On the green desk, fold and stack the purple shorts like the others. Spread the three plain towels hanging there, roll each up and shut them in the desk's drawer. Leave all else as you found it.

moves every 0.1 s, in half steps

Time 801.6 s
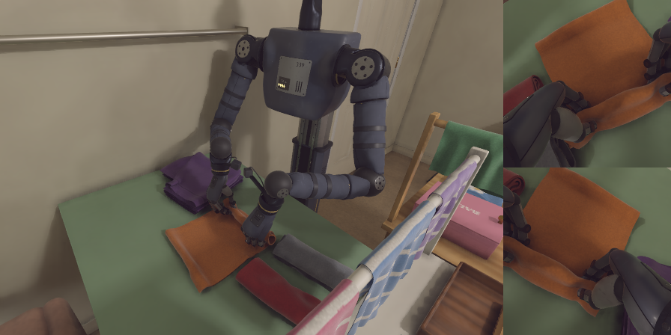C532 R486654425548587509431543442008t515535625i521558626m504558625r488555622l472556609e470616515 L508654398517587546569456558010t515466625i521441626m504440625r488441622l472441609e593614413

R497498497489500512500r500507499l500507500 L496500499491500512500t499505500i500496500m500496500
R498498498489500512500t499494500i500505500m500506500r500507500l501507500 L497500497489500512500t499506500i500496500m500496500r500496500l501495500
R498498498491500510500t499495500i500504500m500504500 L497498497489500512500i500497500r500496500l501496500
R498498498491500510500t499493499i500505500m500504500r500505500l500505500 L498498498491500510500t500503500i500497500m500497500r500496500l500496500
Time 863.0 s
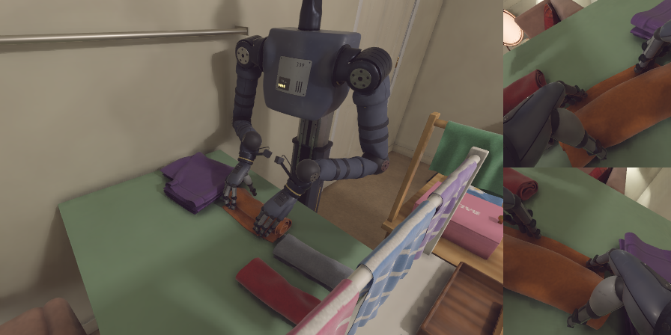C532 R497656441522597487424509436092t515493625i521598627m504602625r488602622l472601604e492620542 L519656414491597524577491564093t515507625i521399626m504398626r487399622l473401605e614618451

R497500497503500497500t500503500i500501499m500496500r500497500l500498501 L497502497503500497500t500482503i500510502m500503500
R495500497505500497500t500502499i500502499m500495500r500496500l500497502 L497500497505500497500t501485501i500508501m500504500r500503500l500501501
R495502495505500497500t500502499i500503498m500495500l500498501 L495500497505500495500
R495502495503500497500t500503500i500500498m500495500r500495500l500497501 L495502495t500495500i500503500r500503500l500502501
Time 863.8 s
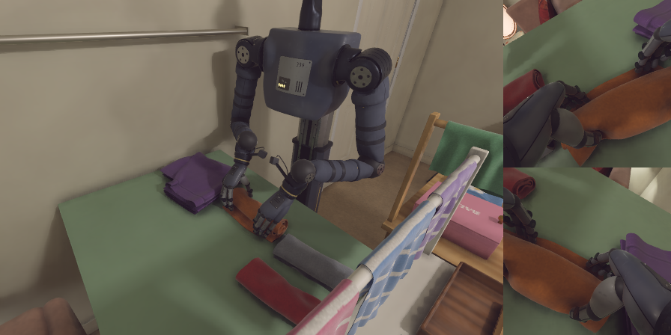C532 R495656439527596491424515437075t515505625i521597626m504594625r488594621l473592608e489621538 L517656412496596528576484563060t516484626i521413626m504406625r488407622l473406607e609620447

R493500494503500495500i500493501 L493502494503500497500t500494498i500506499m500506500r500506500l500505502
R495500495503500495500t500511499i500493500m500495500r500497500l499500500 L493500494505500497500t500490497i500511499m500510500r500510500l500509501
R495500495503500497500t501510498i500492499m500492500r500494500l500495501 L495500495505500497500t500494498m500510499r500512500l500512501
R493500494503500497500t501510498i500492499m500491500r500492500l500492501 L495500495503500495500t500497500m500508500r500510500l499507500
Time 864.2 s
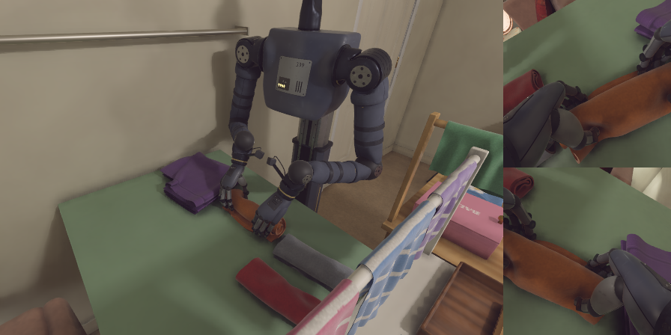C532 R494655438530595493425519437050t515522624i521587627m504587625r488589621l472591609e488621536 L516656411498595531575481563041t516476623i521424625m504416625r488417621l473417609e606621445

R493502494506500493500t501509498i500493499m500491500r500492500l500492501 L493500494506500493500t500503500i500501500m500503500r500504500l500503500
R493502494508500492500t500507498i500493498m500492499r500492500l500493500 L493500494506500493500t500507501i500497500r499500500l500499500
R493500494508500492500t500503499m500493499r499491500l500493500 L493500494506500491500t499509500i500495500r500497500l500498500
R495500495506500491500t499501500i500497499m500494500r499492500l500494500 L493500494509500490500t499505500i500498500m500503500r500499500l500500499
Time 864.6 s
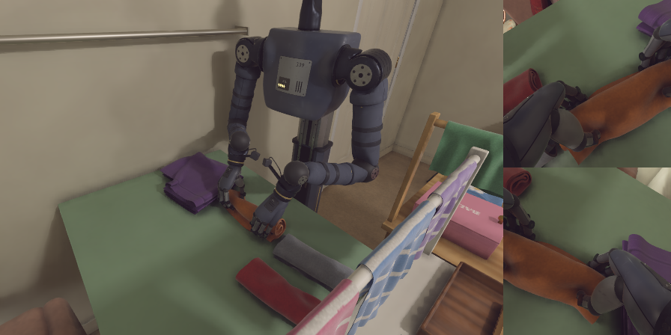C532 R492655437535594498426526438031t516530622i521578625m504576624r488579621l473580609e487621533 L515655410504594534574474562047t515483624i521422625m504420625r487421621l472419609e602621442

R493500494506500491500t499496501m500498500r500496500l500497500 L493500494508500492500t500502500r500501500l500501500
R493500494508500492500t499492502i500499501m500500501r500499500 L493500494508500492500t500497500i500503500m500503500r500503500l500503500e484498472
R493500494508500492500t499489502m500502501r500501500l500501500 L493500494508500492500t500495500i500502500m500500501r500504500l500505500
R493500494506500491500t500494501i500497500m500500501r500499500l500499500 L495500495508500492500t501488499i500505500m500501500r500504500
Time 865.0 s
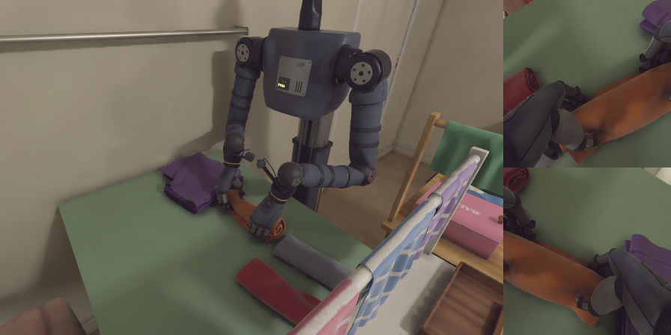C532 R491655436541591503428534440038t515523624i521577626m504574625r488575621l473577609e485621529 L513655409510591540572466560045t515483624i521423625m504423625r488424621l472422609e597621437

R493500496509500490500i500497500m500499500 L495500495508500492500t501483497i500508499m500503499r500503500l500504500e481498477
R493500494508500492500t500503500i500495500m500497500r500497500l500496500 L493500494506500491500t501484497i500509499m500504499r500503500l500503500
R493500494508500492500t500505499i500498500m500499500r500495500l500494500 L493502494507500489500t501488498i500508499m500505500r500504500l500504500e481496475
R495500495506500491500t500512498i500495499m500498500r500495500 L493500494508500492500t500491498i500506499m500504500r500504500l500504500
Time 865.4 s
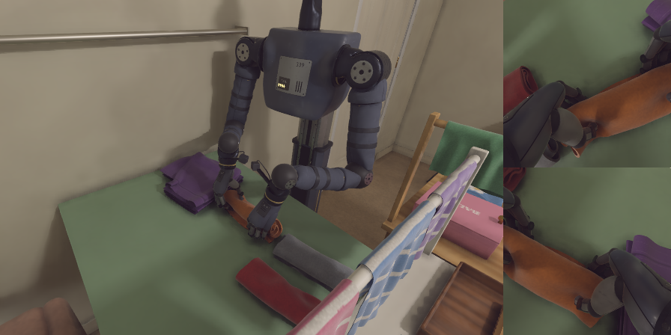C532 R490655435547588508431543442034t515522624i521572626m504571625r488571621l472573609e484621524 L512655408517588545569457558024t516468622i521431625m504428624r488428621l472427609e593621432

R497500497503500495500t501518496i500492498m500496499r500496500l500496500 L497500495505500495500i500506499m500504500r500505500l500504500
Rt501514497r500497500l500497500 Lt500495499m500503500r500505500l500504500
Rt500507499r500497500l500497500 Lt500499500i500503500l500504500
Rt500501500i500498500m500498500r500496500l500497500 Lt500501500i500502500
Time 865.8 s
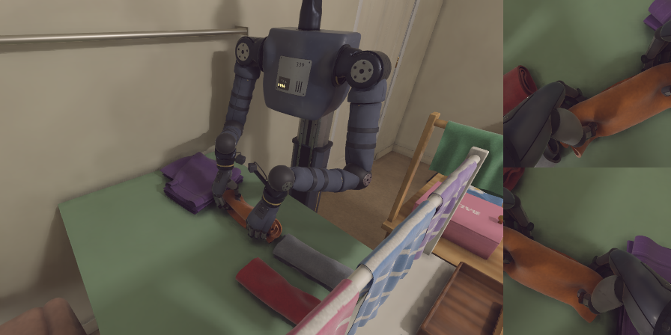C532 R490655435549586510432546443019t516533623i521567624m504568624r488567621l472569609e484621523 L512655408518586547568454557021t516468623i521432625m504431624r488434621l472432609e591620430

Rt500499500i500499500l500497500 Lt499501500i500501500r500502500l500502500
Rt500499501r500497500 Lt499501501m500500501
Rt500499500i500500501 Lt499501501i500500501
Rt499499501m500500501 Lt499501500
Rl500499500 Li500501500r500502500l500501500
Rr500498500 Lt500499500m500501500l500502500
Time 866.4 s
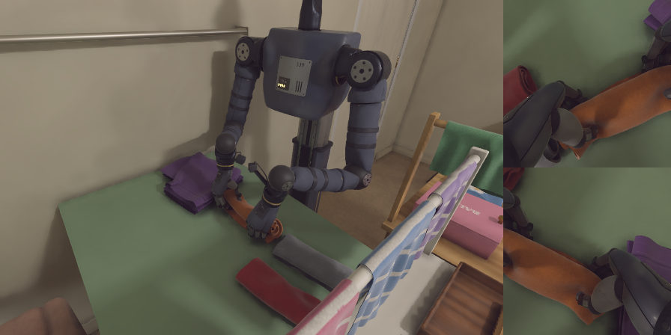C532 R490655435549586510432545443024t516528624i521568626m504568625r488564622l472565609e484621523 L512655408518586547568454557026t515473624i521432626m504431625r488436622l472434609e591620431

Ri500499500m500499500l500498500
Rm500498500r500498500 Lt500499501
R498496498r500498500e491498496 L498496500
R497490495i500499500l500499500e481496494 L495490497
R493488494t499501500m500500499r500501500l500501500e482496490 L491488494t499500500r500499500l500499500
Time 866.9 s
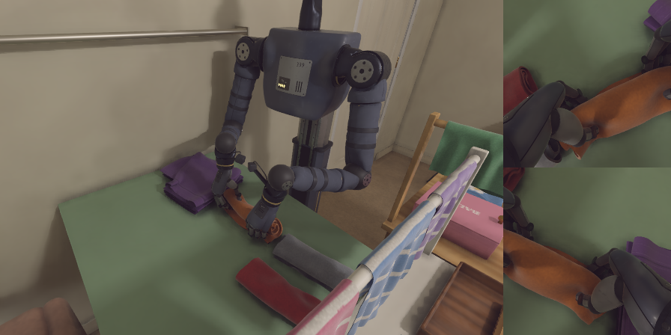C532 R489654434549586510432545443024t516528625i521568626m504566625r487562622l472564609e482620523 L511654407518586547568454557026t515473625i521432625m504432625r488436622l472435609e590620430

R490490491500500498500t499500500m500501500r500503500l500503500 L490490491r500497500l500497500e494494480
R486496489t499496500i500502500m500504500r500507500l500508500 L488496489500500498500t500503500i500498500m500498500r500494500l500493500e491494475
R485500486502500498500t500499499i500499499m500501500r500504500l500505500 L487500487502500498500t500501500i500499500m499500500r500496500l500495500e484496482
R483502486502500498500t500497499i500502499m500502500r500505500l500505500 L482502488502500498500t500502499i500499500m500499500r500497500l500496500e481494483
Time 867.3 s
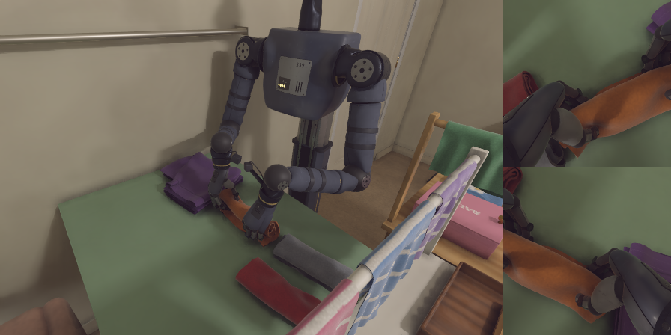C532 R486653432550586510432547443028t515525625i521568626m504569625r487568622l472570609e479620520 L509653405519586548568453556030t515475625i521431625m504430625r488431622l472430609e588620426

R483502486i500501500r500502500l500502500 L481500485e485492478
R486500489497500503500t500496500i500504500m500503500r500504500l500504500 L487502487497500503500t500503500i500498500m500498500r500497500l500497500e497496485
R490500491491500510500t500498500i500502500 L492502492491500510500t500501500r500498500e510500500
R493500494489500514500t500496500i500504500m500504500r500504500l500504500 L495500497489500514500t500503500i500496500m500496500r500496500l500496500
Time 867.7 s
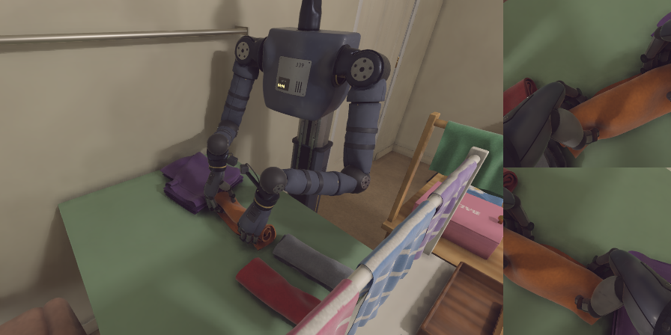C532 R483653429548587509431543442034t515522624i521571625m504571625r487572622l472574609e478619519 L505653402517587546569457558034t515478624i521429625m504429626r488429622l472427609e587619423

R497500497487500513500t500498500i500502500m500502500r500502500l500502500 L497500497488500516500t500501500i500499500m500499500r500498500l500499500
R497500497486500515500t500496500i500504500m500504500r500504500l500504500 L495500495486500515500t500504500i500496500m500496500r500496500l500496500
R495500497488500516500t500498500i500502500m500502500r500502500l500502500 L495500495487500513500t500501500i500499500m500499500r500499500l500499500
R495500497489500514500t500496500i500504500m500504500r500504500l500504500 L495498497489500514500t500505500i500496500m500496500r500496500l500495500
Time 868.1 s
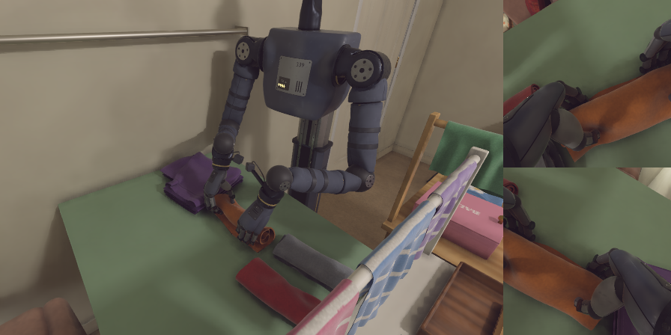C532 R482654428537593500427530439041t515519624i521575625m504575625r487576622l472577609e479620523 L504654401507593537574471561040t515481624i521425626m504425626r488425622l472423609e592619426

R497500497489500514500t500498500i500501500m500502500r500501500l500502500 L496500499489500514500t500501500i500499500m500499500r500499500l500499500
R497498497489500514500t500496500i500504500m500504500r500504500l500504500 L497498497489500514500t500505500i500495500m500495500r500495500l500495500
R498496498489500514500t500499500i500501500m500501500r500501500l500502500 L498496498489500514500t500501500i500499500m500499500r500499500l501499500
R497496497487500513500t500496500i500505500m500504500r500504500l500504500 L498494498489498514500t500505500i500495500m500495500r500495500l501495500
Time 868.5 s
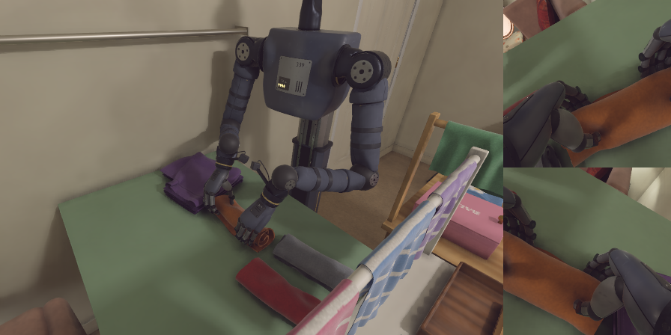C532 R480653427527596492424516437048t515515624i521578625m504579625r487579622l472581609e480620526 L503653400497596528576484563048t515485624i521422626m504422626r488421622l472419609e597620429

R496494499487500513500i500503500 L498496498489498514500
R500496500492500508500 L498496500491500510500l500497500
hold
hold
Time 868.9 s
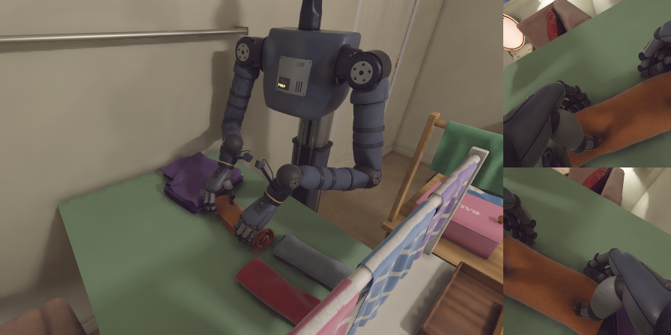C532 R480652427521597486424507436054t515512624i521581625m504581625r487582622l472584609e481620529 L502652400490597523577493564055t514488624i521418626m504418626r488418622l473416609e600620432

hold
hold
R500482502500500502500 L500482500
R500466502 L500466500498500500500
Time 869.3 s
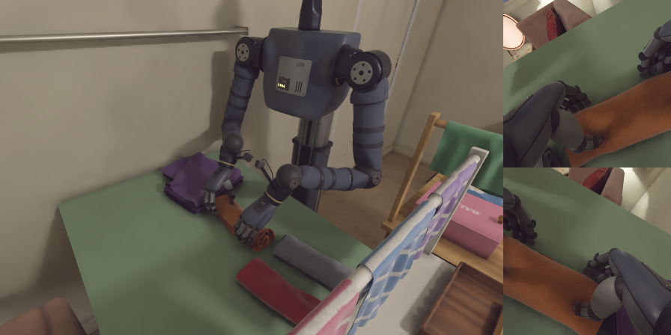C532 R480651427521597486424507436054t515512624i521581625m504581625r487582622l472584609e481620529 L502651400490597523576493564055t514488624i521418626m504418626r488418622l473416609e600620431

R502462502 L500462498498498502500
R502466502 L500466498498498502500
R502470502500500502500 L502470498
R502476500 L502476498498498500500t501503500i500497500m500497500r500497500l500497500
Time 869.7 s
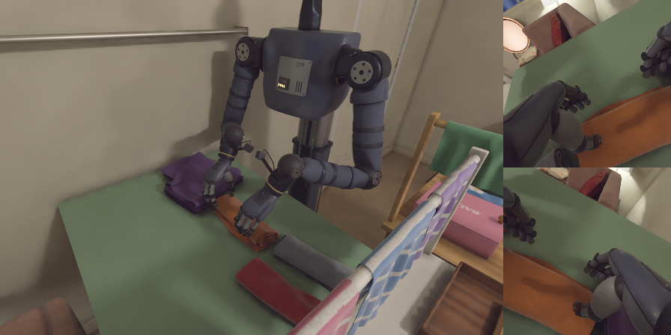C532 R480643427520597485423506436054t515512624i521581625m504581625r487582622l472584609e480620527 L502643399489597521576495565055t514488624i521418626m504418626r488418622l473416609e599620430

R502482500500500502500 L504482491498496500500
R502486498499500504500 L506484481496496499500t500503500i500497500m500497500r500497500
R503488497 L512486464496496499500t500504500i500496500m500496500r500496500
R505488495500500502500e494498490 L515488450496496499500r500496500l500497500
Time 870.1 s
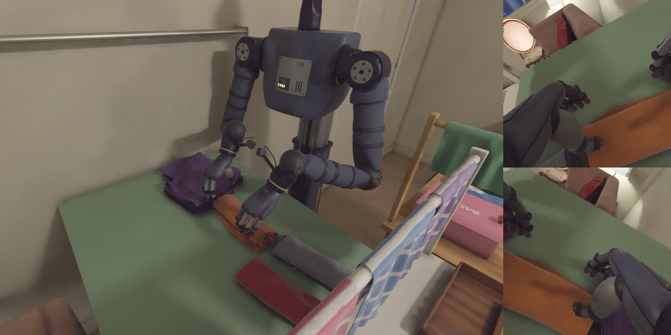C532 R480640427518597485423504436054t515512624i521581625m504581625r487582622l472584609e480620526 L504640395489598518574496567062t515492624i521414626m504414626r488414622l473412609e599619428

R506490493499500504500 L520490439498496500500t500506500i500495500m500494500r500494500l500495499
R506492493499500504500 L521490433498496500500t500504500m500496500r500496500l500498499
R508494494500500502500 L522490431496496499500t500506500i500494500m500494500r500494500l500495498
R508492494500500502500 L524492432496496499500r500496500
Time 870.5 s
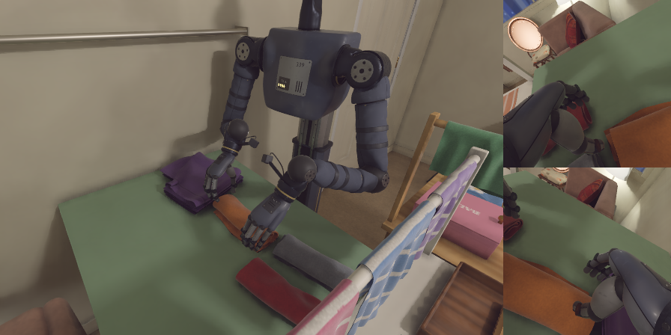C532 R482638425515598484423502436054t515512624i521581625m504581625r487582622l472584609e480620524 L508637380489598516572497570074t515497624i521409626m504408626r487408622l472408608e601616421

R506492493499500504500 L523496435496496499500t500506500i500494500m500494500r500494500l500494498
R505494495499500504500 L521496443496496499500
R505494495 L521498452498496500500t500505500i500496500m500496500r500496500l500497498
R507494495502500502500 L520500457498496500500t500504500i500496500m500496500r500496500l500497498
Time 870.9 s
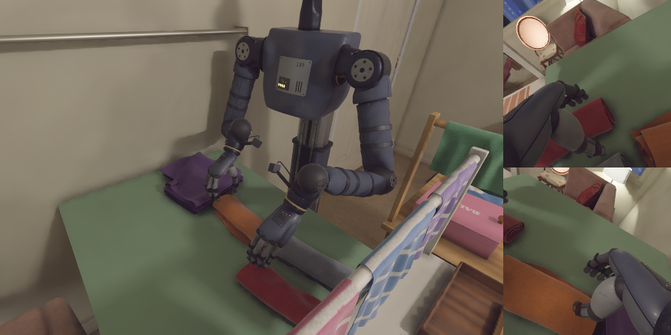C532 R483636424513598484423500436054t515512624i521581625m504581625r487582622l472584609e481620522 L513637367489598513570498572087t515504624i521402626m504402626r487402622l472402606e603614415

R507494495501500504500 L520504459498496500500t500503500
R507494495 L519506461498496500500t500503500i499497500m500496500r500496500l499495497
R505494497500500502500e494498492 L519506461496496499500
R505496497e486496491 L519508463496496499500t500503499i500497499m500496499r500497500l499494497
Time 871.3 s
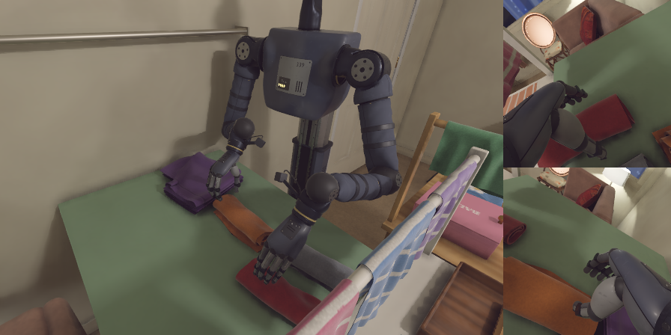C532 R484635423511598484423498436054t515512624i521581625m504581625r487582622l472584609e481620520 L518638358489599511567499574095t515508624i521398625m504398626r487397622l473402606e604612412

R507496497502500502500 L518510465498496500500
R507496497 L518512467498496500500t500503499i500497499m500497500r500497500l499495497
R507496495500500502500 L518514467498496500500
R507498497499500504500 L517514471498496500500
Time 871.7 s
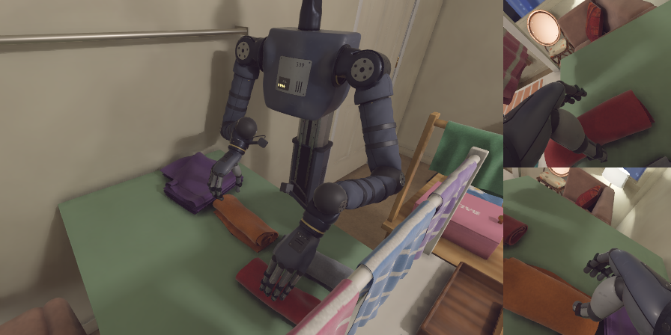C532 R486634422509598484423497436054t515512624i521581625m504581625r487582622l472584609e481620518 L522641350489599510565500576096t515511623i521394624m504394625r487394622l472399604e605611411

L510508484t500501500
hold
hold
hold
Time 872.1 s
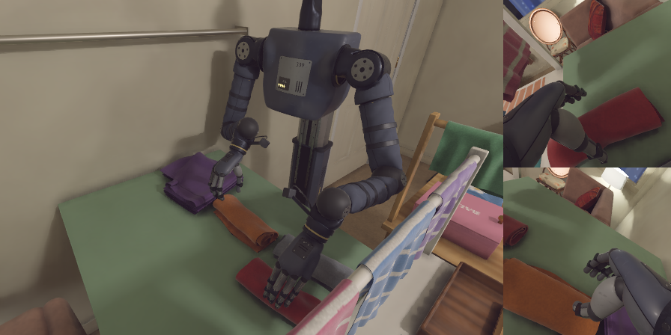C532 R486634422508598484423496436054t515512624i521581625m504581625r487582622l472584609e481620518 L523642348489599509564500576096t515512623i521394624m504394625r487393622l472399604e606610410

hold
hold
L500522500
L500544500
L500550500
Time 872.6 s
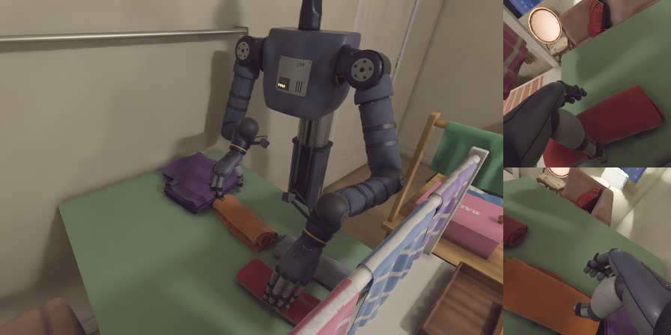C532 R486634422508598484423496436054t515512624i521581625m504581625r487582622l472584609e481620518 L523646348489599509564500576096t515512623i521394624m504394625r487393622l472399604e606611412

L500546500
L500542500
L500536500
L500526500
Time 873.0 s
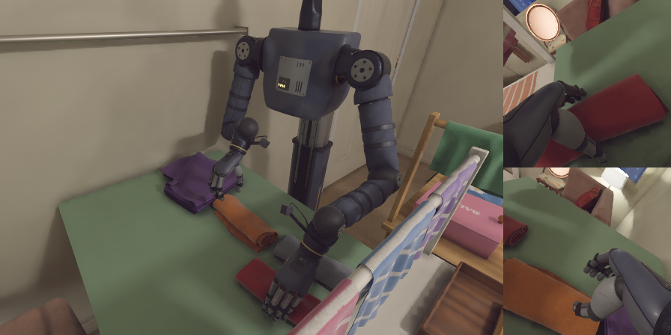C532 R486634422508598484423496436054t515512624i521581625m504581625r487582622l472584609e481620518 L523656348489599509564500576096t515512623i521394624m504394626r487393622l472399604e605613414

L500516500
hold
hold
Lt500497501i500503501m500503500r500503500l500499499
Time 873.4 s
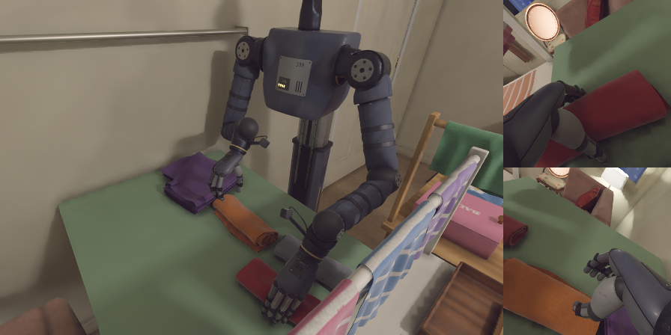C532 R486634422508598484423496436054t515512624i521581625m504581625r487582622l472584609e481620518 L523658348489599509564500576096t515512623i521394624m504394626r487394622l472399604e605613414

Lt500496501i500505502m500501500
Lt500498501i500502501m500502500
Lt500495501i500505501m500502500r500507500l499502501
Lt500498500i500502500m500504500r500503500l499499500
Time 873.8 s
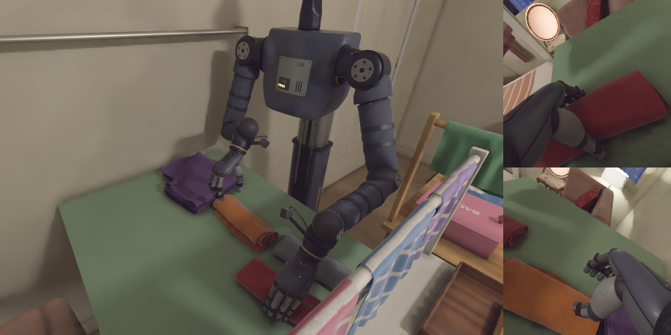C532 R486634422508598484423496436054t515512624i521581625m504581625r487582622l472584609e481620518 L523658348489599509564500576094t515508624i521400626m504397625r487400622l473403606e605613414

Lt500495501i500499500m501500500r500503500l499499500
Lt500491502i500500501m500501500r500501500
Lt500500501i500501500r500502499l500501500
Lt500497501i500505501m500503500r500503500l500502501
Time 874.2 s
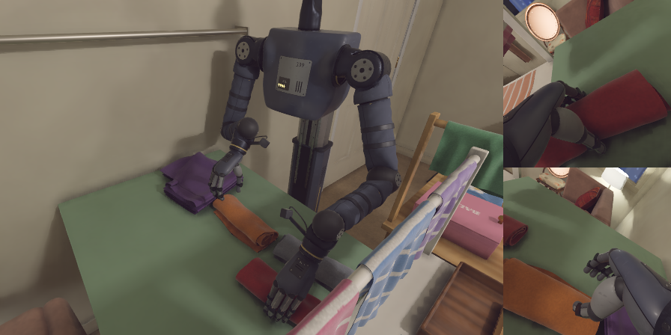C532 R486634422508598484423496436054t515512624i521581625m504581625r487582622l472584609e481620518 L523658348489599509564500576087t515503626i521403627m504398625r487402622l472403606e605613414

Lt500493501i500505500m500504500r500502500
Lt500489502i500503500
hold
Li500498499m500501500r500501500
